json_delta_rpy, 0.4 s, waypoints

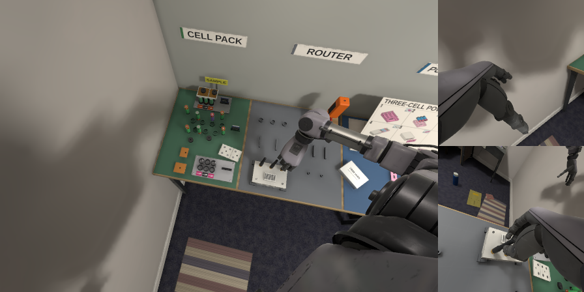R 199 -414 129, 1 1 -100, -30 95 0, 14, tips 15 32 124, 22 61 125, 5 61 125, -11 40 66, -27 37 59. L 195 292 269, 22 -20 -96, -89 -45 -11, 96, tips 15 12 123, 26 -105 124, 5 -106 125, -16 -106 122, -40 -102 103. Base. Camera 202 -37 960, 27 -24 -93, -66 -75 0

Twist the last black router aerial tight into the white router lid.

{"right": {"position": {"x": 0.1, "y": -0.4, "z": 0.0}, "rotation": {"roll": -0.2, "pitch": 0.7, "yaw": 19.6}, "grip": 0.02, "thumb": {"thumb_x": 0.0, "thumb_y": 6.6, "thumb_z": 0.1}, "index": {"index_x": -0.1, "index_y": -4.4, "index_z": 0.1}, "middle": {"middle_x": 0.0, "middle_y": -8.0, "middle_z": 0.1}, "ring": {"ring_x": -0.2, "ring_y": -0.2, "ring_z": -0.4}, "little": {"little_x": -0.3, "little_y": -0.1, "little_z": 0.1}}, "left": {"position": {"x": 0.1, "y": 0.3, "z": 0.1}, "rotation": {"roll": -0.1, "pitch": 0.0, "yaw": 0.0}}, "base": {"forward": -0.1, "left": 0.0, "turn_left": 0.0}}
